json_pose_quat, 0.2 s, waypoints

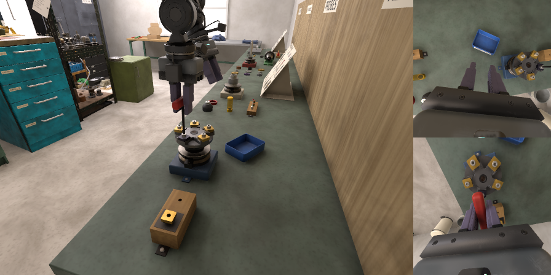R 325 57 216, -1 0 -100, 100 -8 -1, 21. L 350 295 234, 47 -15 -87, -31 -95 0, 30. Base. Camera 526 -423 424, -24 84 -50, 96 28 1
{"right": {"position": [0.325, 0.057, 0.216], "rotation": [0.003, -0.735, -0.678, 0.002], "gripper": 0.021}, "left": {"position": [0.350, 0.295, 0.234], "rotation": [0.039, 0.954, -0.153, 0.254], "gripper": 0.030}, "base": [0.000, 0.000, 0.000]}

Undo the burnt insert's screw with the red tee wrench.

{"right": {"position": [0.325, 0.056, 0.213], "rotation": [0.001, -0.567, -0.824, 0.001], "gripper": 0.000}}
